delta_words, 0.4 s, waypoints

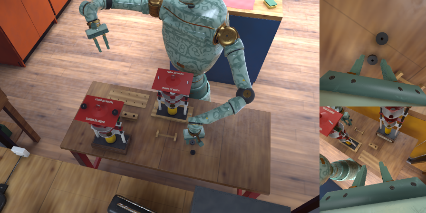R -334 971 1062, 27 85 -46, -86 0 -50, 36. L 151 1345 677, 0 100 0, -99 0 -11, 48. Base. Camera 1365, -2 82 57, 100 3 0

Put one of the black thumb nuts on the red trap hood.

R right 0 L down 3 tipaway 0 B500500500
